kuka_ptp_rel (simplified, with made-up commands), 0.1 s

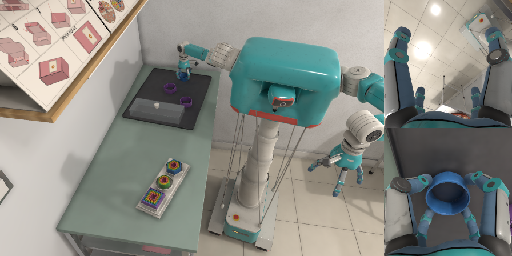R joints -54 20 87 52 52 -84 -80, -392 -621 881, 0 0 -100, 80 -60 0, 66, tips 0 -40 123, 40 0 123, 0 40 123, -40 0 123. L joints 87 54 -60 94 -81 104 -31, 473 213 1222, 0 0 -100, 0 -100 0, 126, tips 0 73 123, 73 0 123, 0 -73 123, -73 0 123. Torso joints 580. Base. Camera 1115 -58 1929, -68 -23 -69, -32 95 1

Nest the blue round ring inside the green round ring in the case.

R: PTP_REL {A1 -0.16, A2 -0.13, A3 0.03, A4 0.49, A5 0.08, A6 -0.30, A7 0.21}
R: GRIP(56.5)
R: SET_thumb({thumb_x 0.0, thumb_y 1.9, thumb_z 1.0})
R: SET_index({index_x 2.2, index_y 0.0, index_z 1.0})
R: SET_middle({middle_x 0.0, middle_y 2.2, middle_z 1.0})
R: SET_ring({ring_x -2.2, ring_y 0.0, ring_z 1.0})
